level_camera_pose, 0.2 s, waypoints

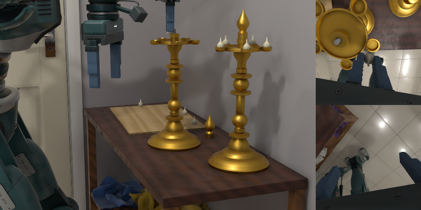R -110 179 1068, 0 100 0, -27 0 -96, 110. L 35 107 1510, 0 100 0, 7 0 -100, 17. Base. Camera 1199, 0 22 98, 100 0 0
R472545517500600500473500404110 L509527627500600500507500400017 B500500500

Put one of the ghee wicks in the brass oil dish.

L513529627500600499507499400013
